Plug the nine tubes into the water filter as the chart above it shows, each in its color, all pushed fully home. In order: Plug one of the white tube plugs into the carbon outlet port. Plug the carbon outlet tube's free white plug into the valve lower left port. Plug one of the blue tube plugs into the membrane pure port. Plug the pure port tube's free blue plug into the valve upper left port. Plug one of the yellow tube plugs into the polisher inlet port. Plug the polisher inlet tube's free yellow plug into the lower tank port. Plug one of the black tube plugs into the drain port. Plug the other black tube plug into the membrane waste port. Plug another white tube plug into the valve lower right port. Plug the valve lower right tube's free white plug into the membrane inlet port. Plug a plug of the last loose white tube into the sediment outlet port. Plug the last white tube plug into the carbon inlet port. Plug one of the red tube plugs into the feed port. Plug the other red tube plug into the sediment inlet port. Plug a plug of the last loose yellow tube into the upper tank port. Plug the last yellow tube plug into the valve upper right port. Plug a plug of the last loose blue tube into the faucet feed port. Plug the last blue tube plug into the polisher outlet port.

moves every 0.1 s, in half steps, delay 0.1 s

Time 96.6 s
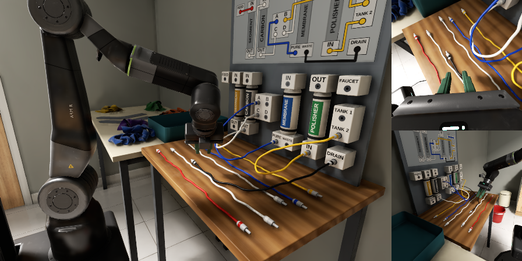C517 R505568426497578562600500505026e429469386

R472522577503462499500
R475522574504466499500
R481518559502474501500
R486512538502482501500
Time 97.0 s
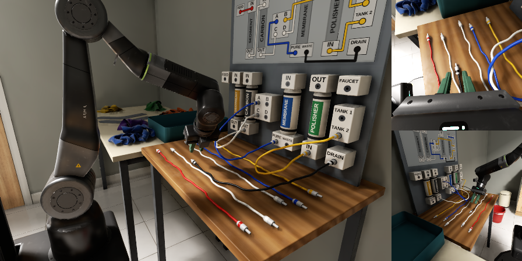C517 R499573443480577560595500532026e437471392

R491504518502490501500
hold
hold
hold
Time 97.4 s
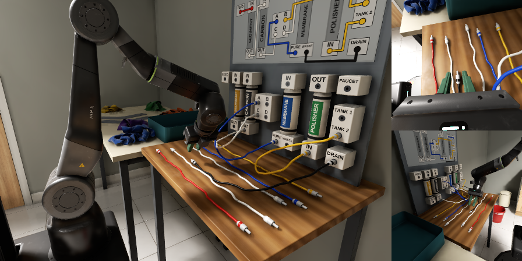C517 R497575448474577559592500540026e440472394

hold
hold
R501500498
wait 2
R500502500
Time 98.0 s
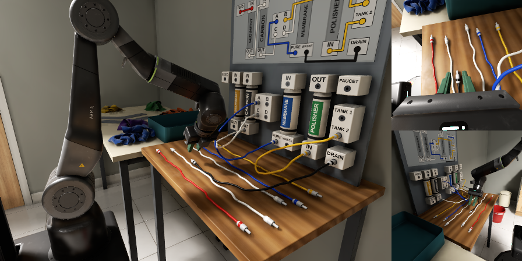C517 R497575448474577559592500540026e440472394

R500520500500498500500
R499540502500494500500
R499550502500494500500
R499548502501496498500
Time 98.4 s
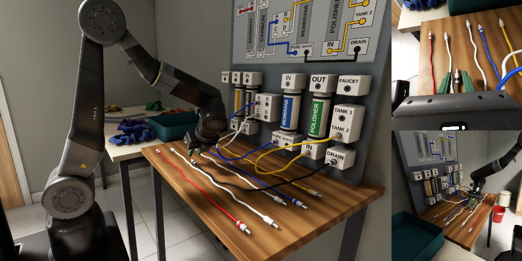C517 R497581448472576558590500543026e444473396

R501530503
R507510505
R510500508
R511498510
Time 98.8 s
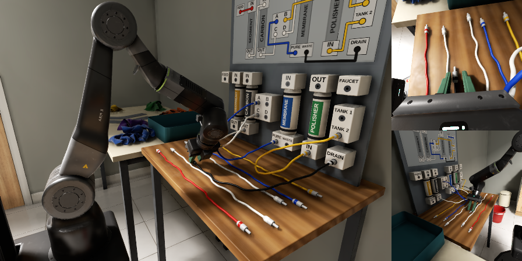C517 R498587449472576558590500544026e449475398

R506502507
R502508501
R499508497
R496506499
